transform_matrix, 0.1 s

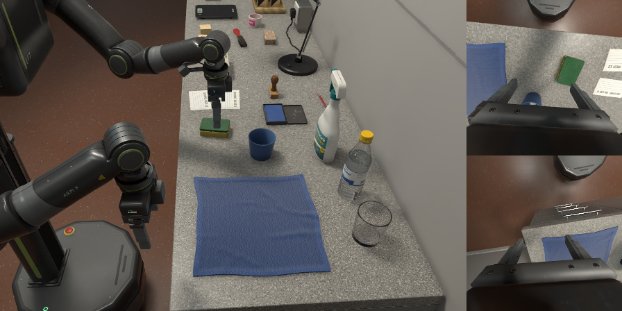R 448 -449 1084, 5 1 -100, 7 100 1, 86. L 600 -15 1051, 0 0 -100, 0 100 0, 110. Camera 574 -953 1716, 6 74 -67, 100 -7 2
right matrix: -0.996 0.073 0.051 0.448 0.073 0.997 0.007 -0.449 -0.050 0.011 -0.999 1.084; gripper: 0.086
left matrix: -1.000 -0.001 -0.003 0.600 -0.001 1.000 0.002 -0.015 0.003 0.002 -1.000 1.051; gripper: 0.110

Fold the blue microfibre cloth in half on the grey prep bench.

right matrix: -0.973 0.156 0.171 0.463 0.161 0.987 0.019 -0.449 -0.165 0.046 -0.985 1.085; gripper: 0.046
left matrix: -1.000 -0.001 -0.001 0.600 -0.001 1.000 0.001 -0.015 0.001 0.001 -1.000 1.051
